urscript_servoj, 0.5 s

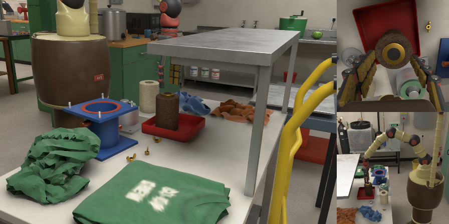R joints 5 31 31 79 0 40 -4, 659 -55 202, -1 0 -100, -1 -100 0, 70. Torso joints 364. Camera 1329 -1020 483, -54 78 -33, 82 57 3
servoj([0.0884, 0.5360, 0.5440, 1.3711, 0.0019, 0.6912, -0.0782])
rq_move(120)
set_torso([0.364])

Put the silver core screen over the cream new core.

servoj([0.0917, 0.5589, 0.5508, 1.3591, 0.0022, 0.6732, -0.0819])
